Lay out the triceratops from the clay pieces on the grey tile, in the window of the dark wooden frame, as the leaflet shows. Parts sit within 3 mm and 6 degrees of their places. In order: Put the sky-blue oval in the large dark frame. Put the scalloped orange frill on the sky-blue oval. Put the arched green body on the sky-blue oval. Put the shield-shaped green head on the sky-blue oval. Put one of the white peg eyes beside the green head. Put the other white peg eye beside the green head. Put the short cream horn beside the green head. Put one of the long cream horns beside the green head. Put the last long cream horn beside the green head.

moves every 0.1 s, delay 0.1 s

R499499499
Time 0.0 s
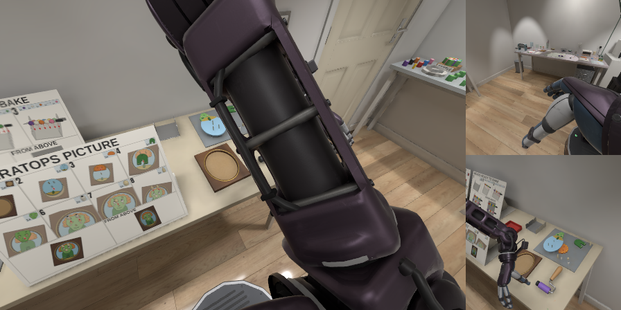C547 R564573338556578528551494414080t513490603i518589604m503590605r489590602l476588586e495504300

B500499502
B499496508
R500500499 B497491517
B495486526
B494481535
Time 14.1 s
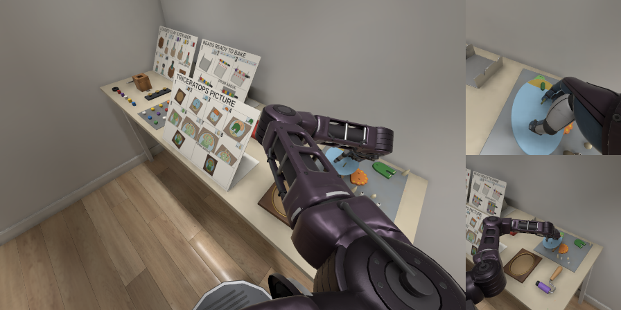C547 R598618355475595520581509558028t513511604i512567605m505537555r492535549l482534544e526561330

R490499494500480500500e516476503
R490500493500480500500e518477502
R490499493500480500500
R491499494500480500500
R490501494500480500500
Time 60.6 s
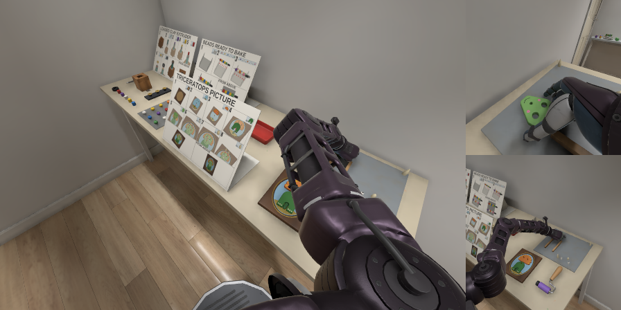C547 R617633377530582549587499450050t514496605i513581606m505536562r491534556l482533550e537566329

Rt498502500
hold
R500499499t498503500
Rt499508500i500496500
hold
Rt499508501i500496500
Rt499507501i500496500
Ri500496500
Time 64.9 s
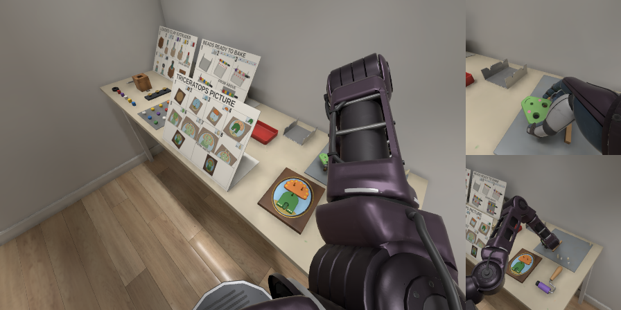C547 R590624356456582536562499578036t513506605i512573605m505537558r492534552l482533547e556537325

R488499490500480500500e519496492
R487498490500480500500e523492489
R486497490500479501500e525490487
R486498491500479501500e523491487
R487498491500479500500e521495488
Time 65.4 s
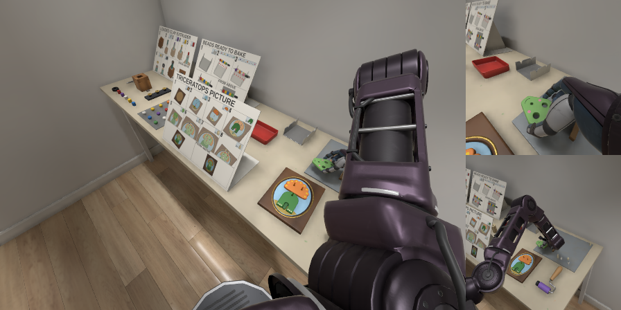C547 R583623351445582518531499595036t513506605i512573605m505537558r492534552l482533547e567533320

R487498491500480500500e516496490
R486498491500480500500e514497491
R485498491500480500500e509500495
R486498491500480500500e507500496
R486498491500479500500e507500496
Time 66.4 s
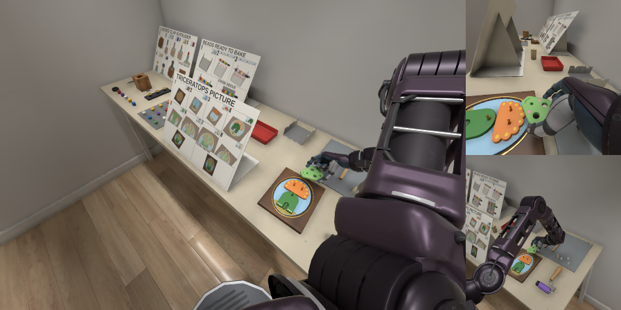C547 R569622341447582479461498592036t513506605i512573605m505537558r492534552l482533547e574531315

R485498491499480500500e501501500
R485498491500480500500
R485498490500479500500
R484498490500480500500
R483498491500480500500
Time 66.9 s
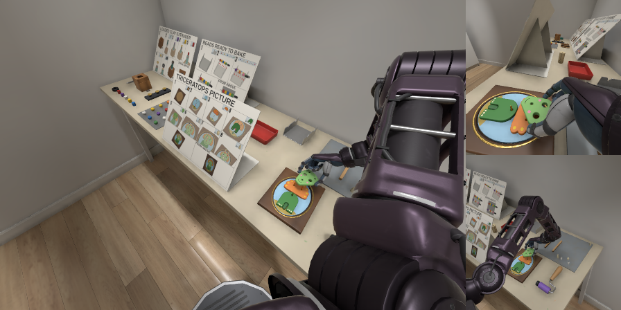C547 R562622336458582461431499572036t513506605i512573605m505537558r492534552l482533547e570531317

R484499490500480500500
R485499490500479500500
R486499491500481500500
R490498494500488500500
Rt501504500
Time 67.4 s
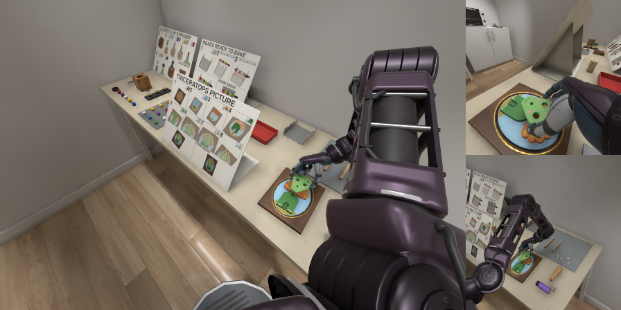C547 R556621332471582450413499549036t513506605i512573605m505537558r492534552l482533547e564532321

hold
hold
R496502497500495500500
R493505496500492500500
R494507497500493500500
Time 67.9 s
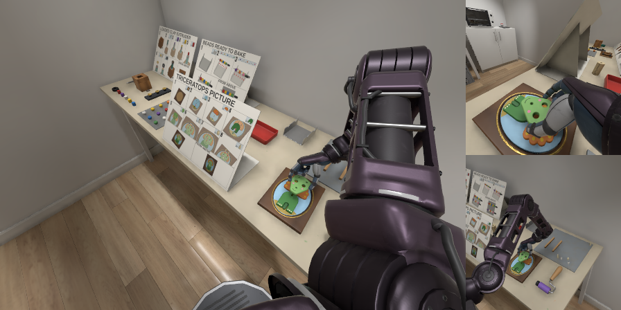C547 R555622331475582448409499542036t514506605i512573605m505537558r492534552l482533547e561533322

R497506498
R499503498500499500500
hold
hold
hold
R499500499
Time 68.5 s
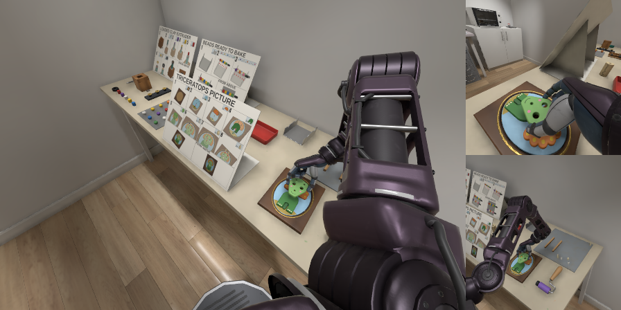C547 R554624330477582447408499539036t514506605i512573605m505537558r492534552l482533547e561534323

R499502499
R499504498
R499505499
R499505499e495508504
R500505499e494510505
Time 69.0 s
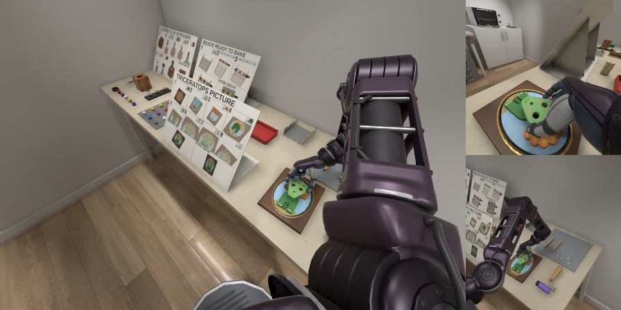C547 R554626330477582447408499539036t514506605i512573605m505537558r492534552l482533547e560536324

R500506499e494509504
R499506499e496508503
R499505499e496508503
R499504499e497506502
R499503499e498506502
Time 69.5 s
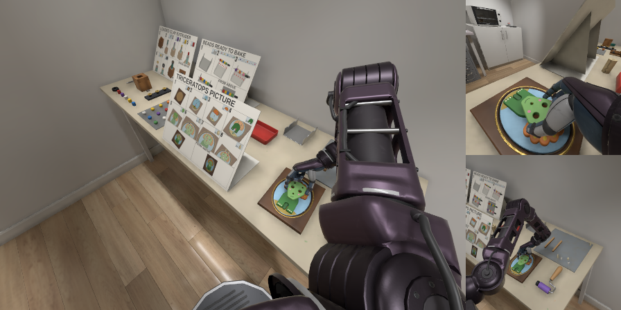C547 R554629330477582447408499539036t514506605i512573605m505537558r492534552l482533547e558540325

Re500504501
hold
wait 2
Rt500503500i501497500
Rt500501500i500499500
Rt500499500i500501500
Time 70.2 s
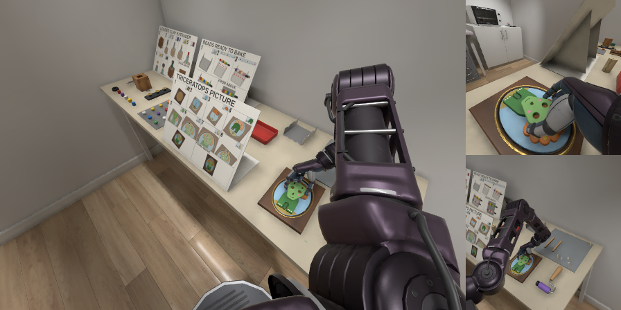C547 R554629330477582447408499539037t514505604i512573605m505537558r492534552l482533547e557540325

Rt500497500i500503500
Rt500495500i500505500
Ri500505500m500500502r500500502l500500501
Rt499497500m500500503
Rm500500503l500500501
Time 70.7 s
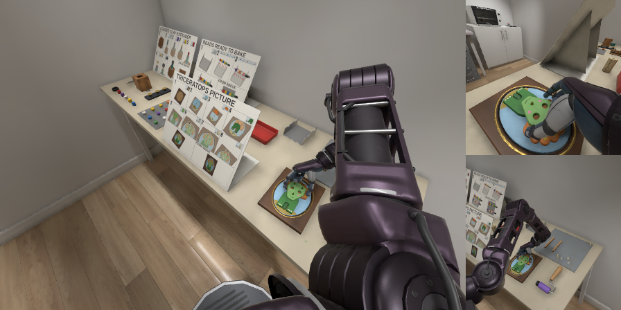C547 R554629330477582447408499539045t514500605i512579605m505536560r492534553l482533548e558540325

Rm500500502r500500502l501500501
Ri501500500l501500501
Rm500500501l501500501
Rr500500501l500500501
Rl500500501
hold
R500497499
R500491499
R502485499500501500500e504487496
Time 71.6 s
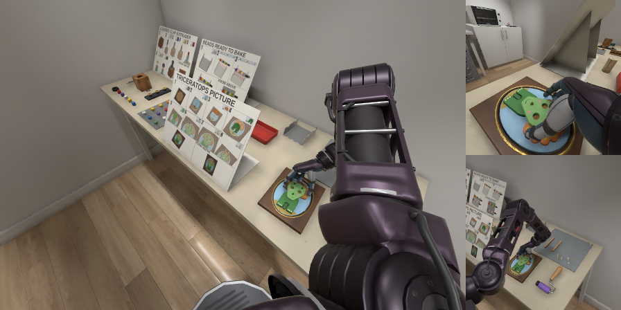C547 R554629330477582447408499539045t513500605i513579605m505536562r492534555l482533550e558540325

R506479499500503500500e511482492
R515480499499507500500t500511500i500487500e523483487
R526487498499513501500t500512500e536490481
R534494497499517501500t500511500i500488500e545498477
R538499496498519501500t500509500i500488500e542504477
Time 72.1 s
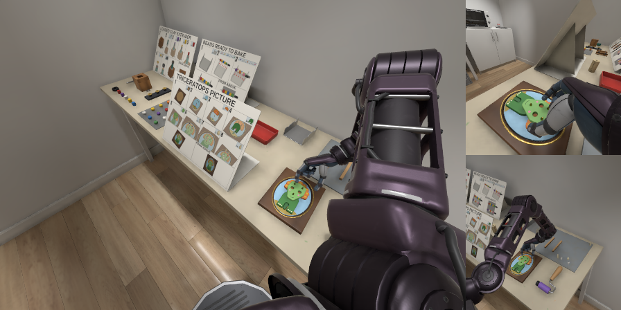C547 R563621330468581451416499553028t513510605i513566605m505536562r492534556l482533550e570532318

R539500497498520501500t500508500i500495500e540506475
R538501497499520501500t500508500i500495500e538508473
R539501497499520501500t500500499i500495499e536509471
R539500496499520501500t500501499i500493499m500500498r500500498l500500499e532510472
R539500497499520501500t500501500i500499500m500501500r500500499l500500501e527511474
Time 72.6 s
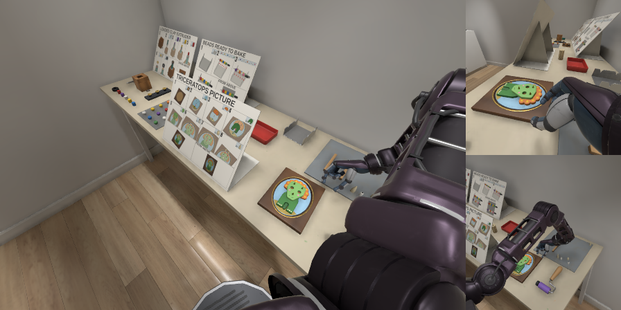C547 R583621329451579463439499579016t513518604i513556605m505536562r492534555l482533549e588536305

R539501497499521501500t500505500i500499500m500500499r500500499l500500499e521512479
R538501497499521501500t500503501i500502501m500500501r500500501l500500501e516514485
R538501496499520501500t500503500i500497500l501500500
R538501497499520501500t499500500i500501500m500500501
R538501497499520501500
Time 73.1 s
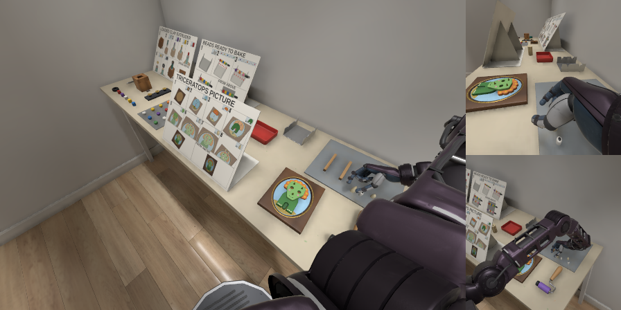C547 R602622328439577481471500596011t513522604i513555605m505536562r492534555l482533550e596542297

R537500497500520502500t500499500
R536500496500520501500e512515484
R531500497500517501500e511515485
R521500498500512501500e508512488
R512500499500507500500e504508494
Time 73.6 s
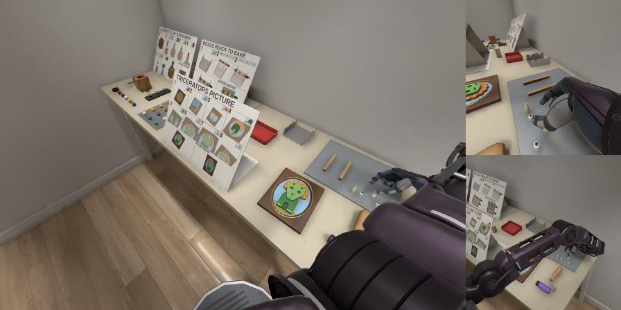C547 R618622327434575499499500600013t513521604i513557605m505537562r492534555l482533550e600548291

Re502502496
hold
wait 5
R498499500
hold
hold
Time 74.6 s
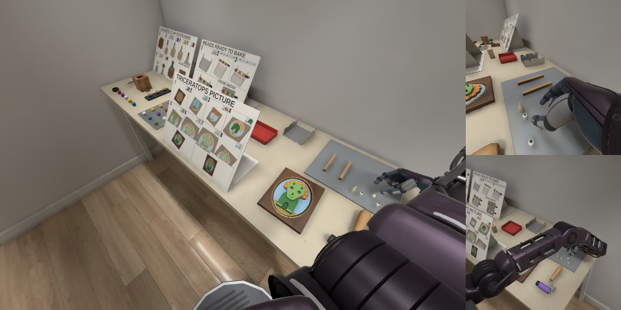C547 R620622327434575502503500600013t513521604i513557605m505537562r492534555l483533550e601549290

hold
R494502500
R489506501
R482512501
R478516501e496501507
R479517501
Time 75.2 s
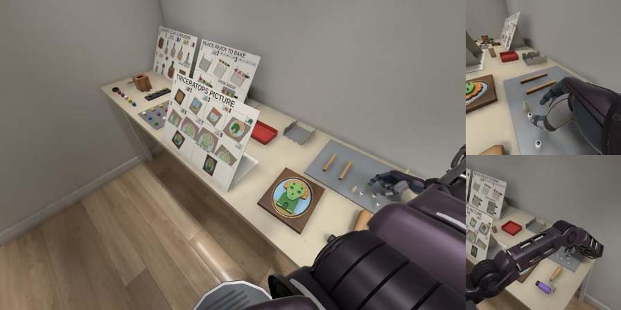C547 R615626328434575502503500600013t513521604i513557605m505537562r492534555l483533550e601548290

R485516500
R491512500
R497507499
R499503500
hold
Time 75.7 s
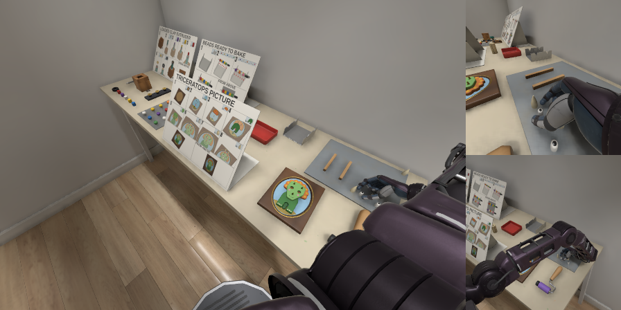C547 R610632328434575502503500600013t513521604i513557605m505537562r492534555l483533550e600549291

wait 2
Rt500505500i500496500
hold
Rt500505500i500496500
Rt500504500i500496500
Rt500504500i500496500
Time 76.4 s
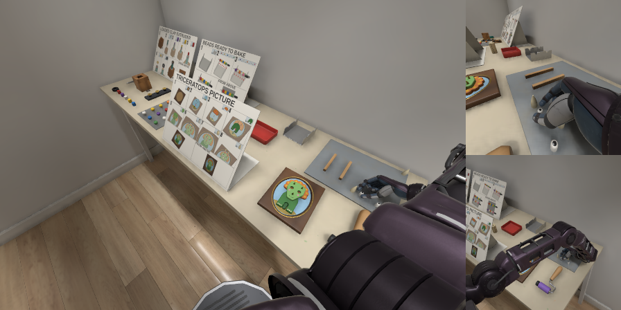C547 R610632328434575502503500600005t513527604i513553605m505537562r492534555l483533550e600550291

Rt500504500i500495500
Rt500504500i501495500
Rt500505500i501495500
Rt500503499i500497499
Rm500500499r500500499l500500499
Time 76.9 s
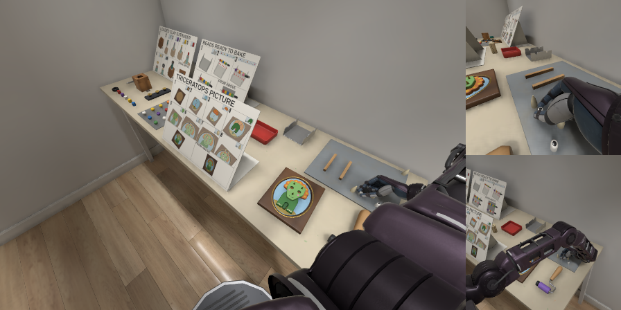C547 R610632328434575502503500600000t513530605i514548606m505537562r492534555l483533550e600550291

Rm500500498r500500498l500500498
R499500499t500503499m500500497
R499501499r500501498
hold
hold
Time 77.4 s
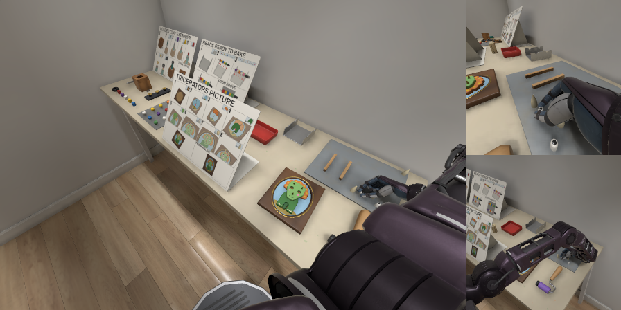C547 R610632328434575502503500600000t513530604i513548605m505537559r492534553l482533548e600550291

hold
R499494500
R498487500
R493478500500499500500
R486474500500498500500
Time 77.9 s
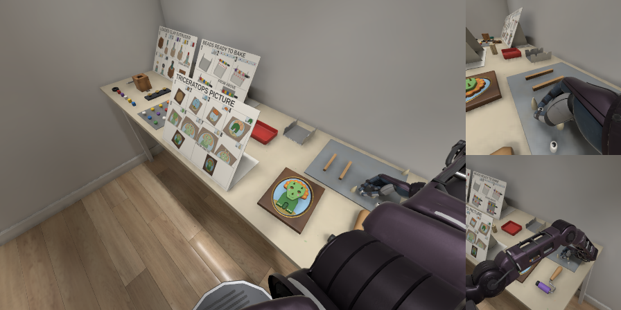C547 R610628328434575502503500600000t513530604i513548605m505537559r492535552l482533548e599546293

R471478501500495500500
R457486501500492500500
R447493501500490500500
R443495501500489500500
R441496501500489501500e484483513
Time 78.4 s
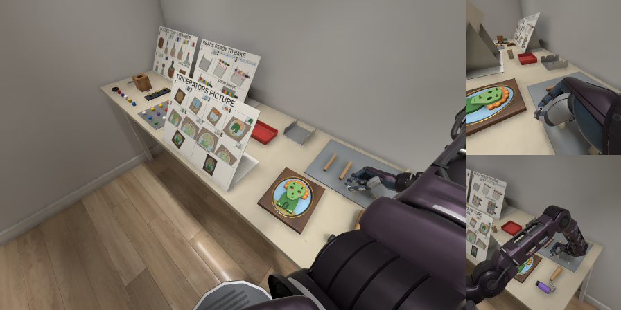C547 R592622328435576495492500600000t513530604i513548605m505537559r492535552l482533548e594534297

R440497501500488501500e483485514
R440498500499488500500e485487511
R443498501500489500500
R453502500500491500500
R466507500500494500500
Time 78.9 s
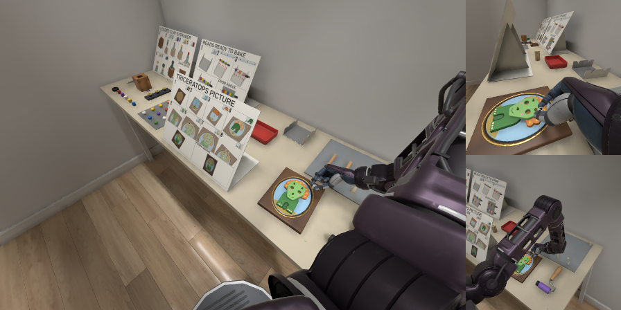C547 R562621328437576482472500596000t513530604i513548605m505537559r492535552l482533548e586526303

R481510500
R493509500
R499505500
hold
hold
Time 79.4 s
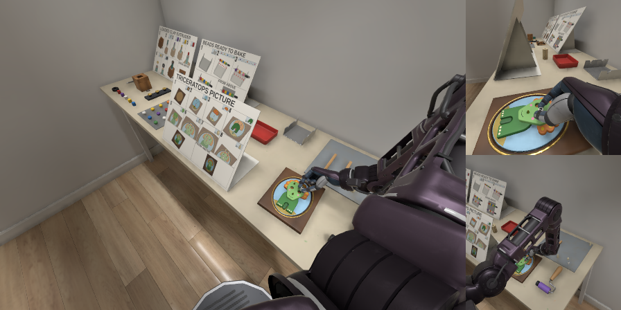C547 R557624328438576480469500595000t513530604i513548605m505537559r492535552l482533548e587529303

hold
R499500499500499500500
R498501499
R498502499
R498503499
R499504499
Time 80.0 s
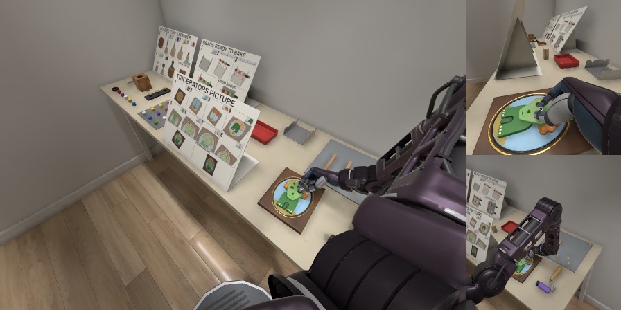C547 R557625328438575479468500595000t513530604i513548605m505537559r492535552l482533548e588529303

R499505500
R499505500
R499504500
R499502499
hold
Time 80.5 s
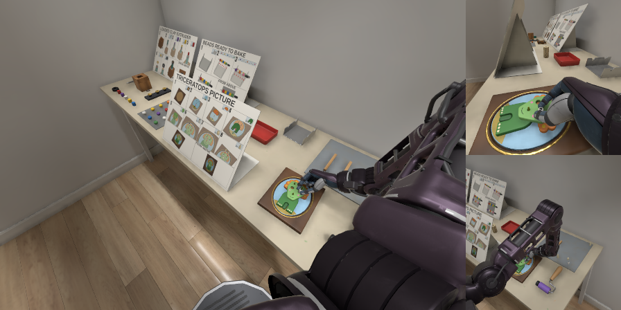C547 R557627328438575479469500595000t513530604i513548605m505537559r492535552l482533548e589532303

hold
hold
Rt501501500i500499500
Rt501500500i500499500
Rt500498500i500502500
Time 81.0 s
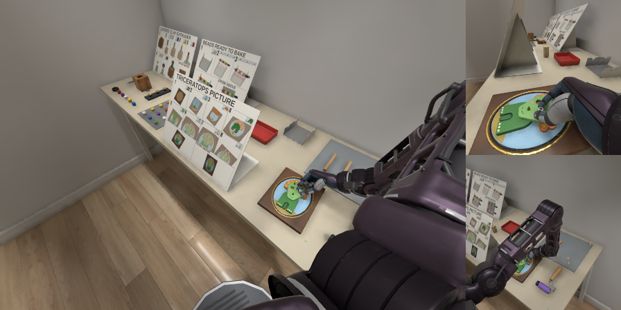C547 R557627328438575479469500595001t513530605i513549606m505537559r492535552l482533548e589532303

Rt500496500i500504500
Rt499494500i499507500m500500501r500500501l500500501
Rm500500502
Rt500497500r500500502l500500502
Ri500501500m500500502
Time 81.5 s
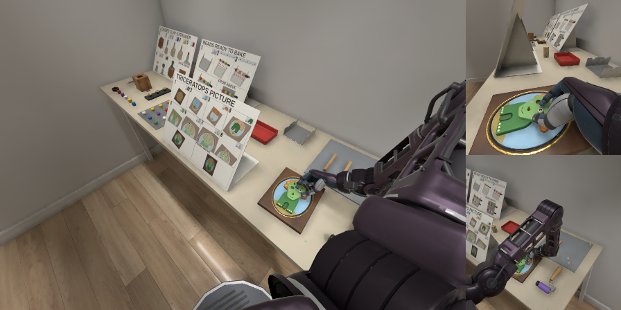C547 R557627328438575479469500595010t513523605i513556606m505537562r492535554l482533550e589531303

hold
Rr500499501
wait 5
R500500500
hold
R499500499
hold
hold
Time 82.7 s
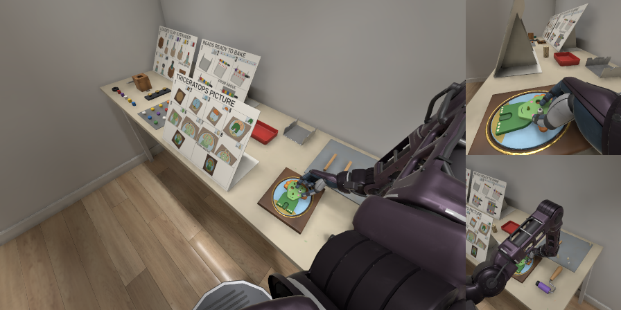C547 R557628328438575479469500595010t513523605i513556606m505537562r492534555l482533550e589532303

R499495500
R500490500
R505483499500502500500
R512480496500505499500t500498500i500502500
R524483493501509498500
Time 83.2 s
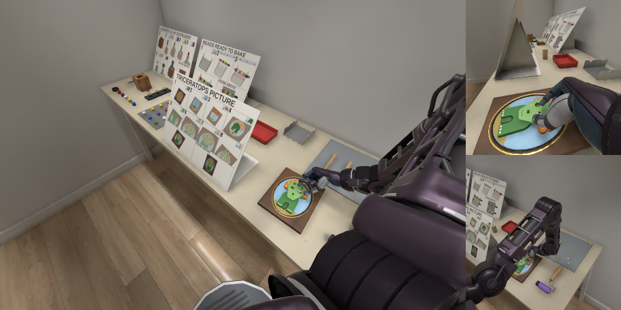C547 R558623328437576481470500595010t513523605i513556606m505537562r492534555l482533550e587528303

R536490490501513498500
R547497488500517497500e502500498
R552501487500519497500e505508499
R553502487500520496500
R553503486500520496500
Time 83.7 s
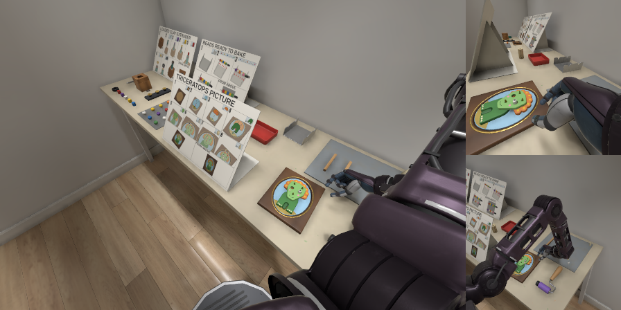C547 R582620322439579500500500600013t512521605i513557606m505537562r492534555l482533550e588525301

R553503486500520496500
R554503487500520496500
R553502487499520496500
R552502487499520496500
R550502488499519497500
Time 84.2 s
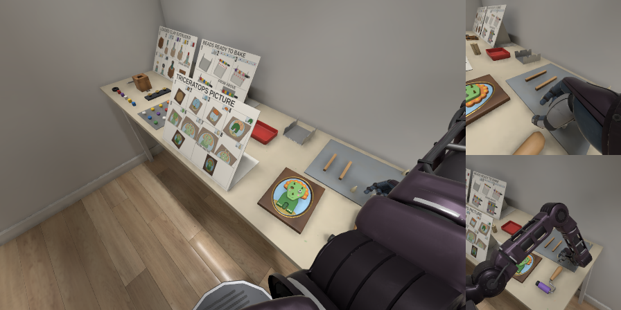C547 R607621317446582517530500595013t512521605i513557606m505537562r492534555l482533550e592530298

R546503489499518497500
R534502492499514497500
R521501495499509498500
R509501498
hold
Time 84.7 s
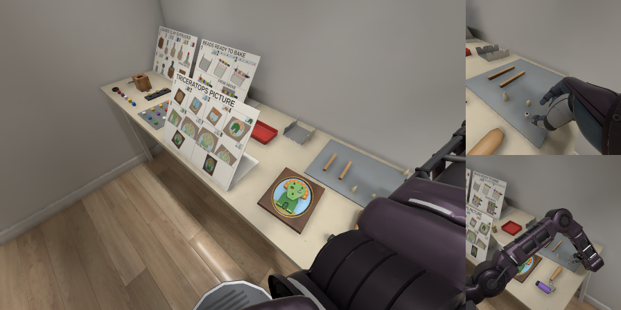C547 R625622313454584527552500586013t512521605i513557606m505537562r492534555l482533550e595535296

R499500500500501500500
R499499500
R499499500
R497501501
R494504503
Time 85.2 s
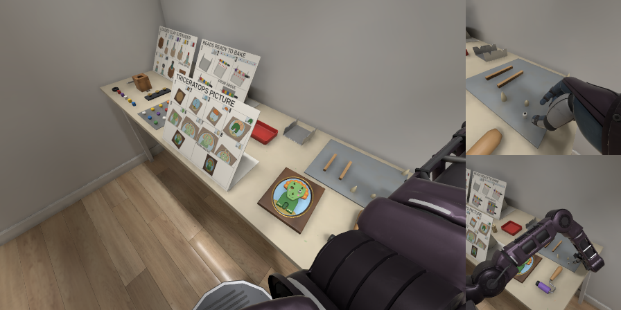C547 R626622313454584528552500585013t512521605i513557606m505537562r492534555l482533550e596536295

R490509505
R486514508500500499500
R485518508
R487517507
R492514504
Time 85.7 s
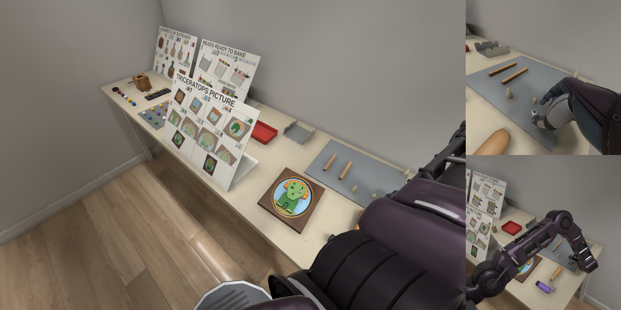C547 R620629316455585528552500585013t512521605i513557606m505537562r492534555l482533550e596537295

R496509502
hold
R499501500
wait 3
Rt500506500i500494500
hold
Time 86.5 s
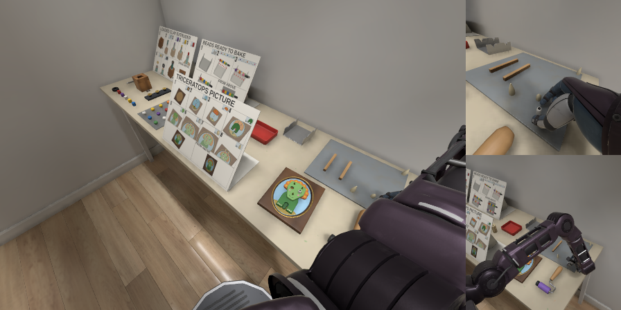C547 R619632317455585528552500585013t512521605i513557606m505537562r492534555l482533550e597539295

Rt500506500i500493500
Rt500505500i501493500
Rt500505500i501493500
Rt500505500i501493499
Rt500504499i501495498
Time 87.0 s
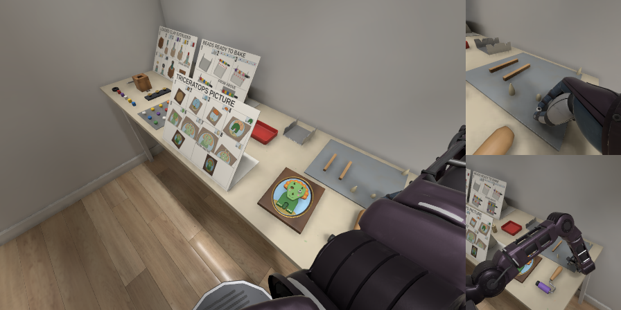C547 R619632317455585528552500585001t513529605i513549606m505537562r492534555l482533550e597539295

Rm500500498r500500499l500500499
Rr500500498l500500498
R499501500m500500498
Rm500500498r500501498
hold
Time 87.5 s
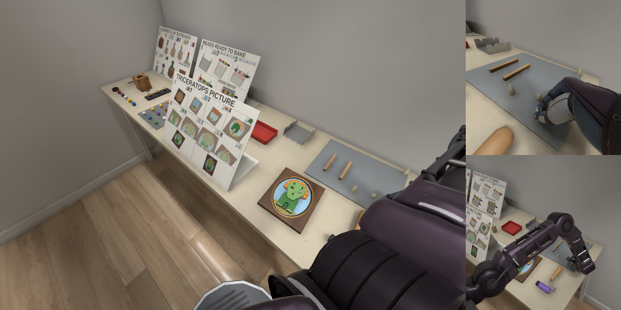C547 R619632317455585528552500585001t513529605i514548606m505537560r492534553l482533548e597540295

hold
R499496500
R498490500
R495482501
R490477502500498500500
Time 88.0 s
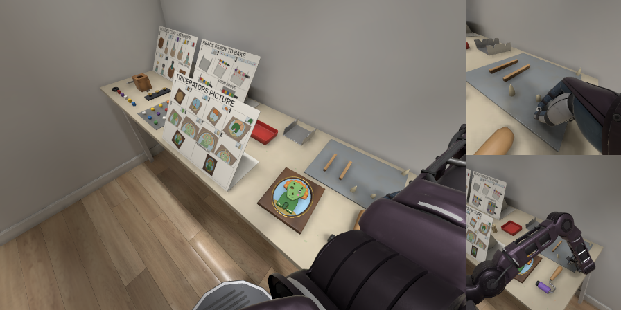C547 R619631317455585528552500585001t512529605i514548606m505537559r492535552l482533548e596538295

R480478505500494500500
R468484508500490500500
R456490511500487500500e489481505
R448495512499485500500e489483505
R444497513500483500500t501504499i500496499l500500499e489485505
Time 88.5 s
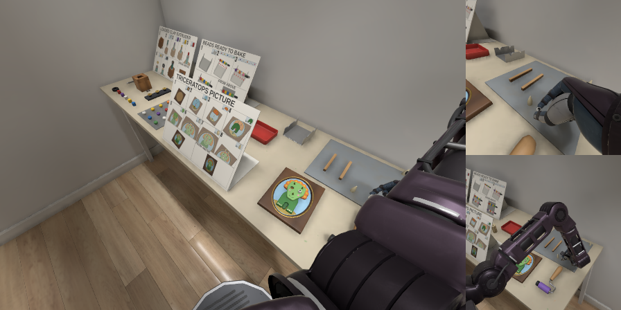C547 R605622321452585521540499592001t512529605i514548606m505537559r492535552l482533548e590526299

R444498514500483501500
R444497514500483501500
R444497514499483500500
R444497513500483500500
R445498513500483500500
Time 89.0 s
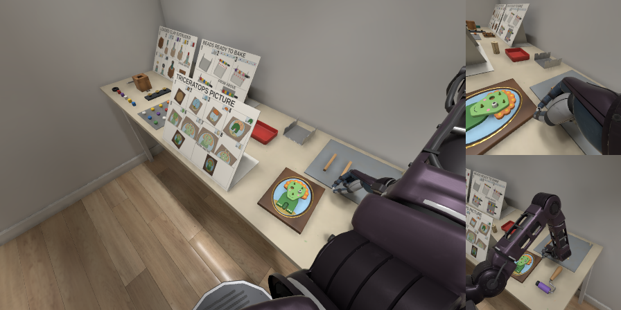C547 R577621327448585506512500599001t513529605i513548606m505537559r492535552l482533547e583520303

R448499513500484500500
R452501512500486500500
R462505509500489501500
R475508505500493501500e503509503
R488509502500496500500
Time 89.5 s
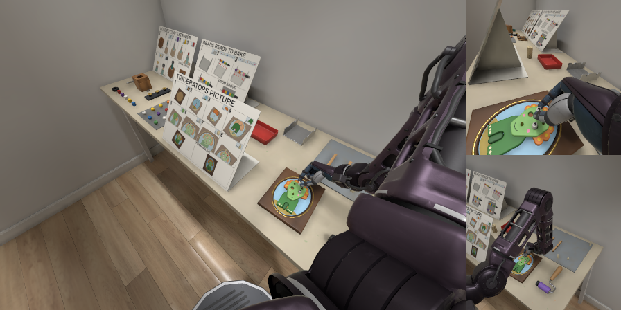C547 R555621332448585494489500599001t513529605i513548606m505537559r492535552l482533547e579520306

R496507501
R499504500500500500500
hold
hold
hold
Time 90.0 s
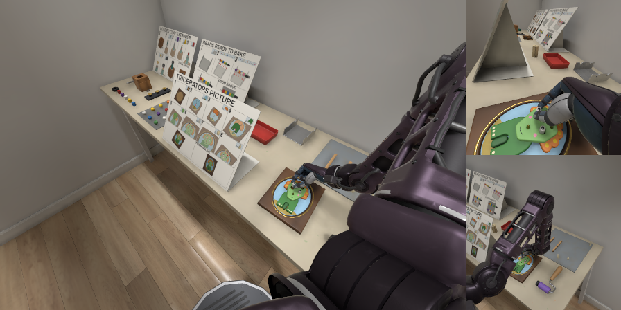C547 R552624333448585493486500599001t513529605i513548606m505537559r492535552l482533547e581523306

hold
R499501499
R499503499
R499504499
R499504500
R499504500
R499504500
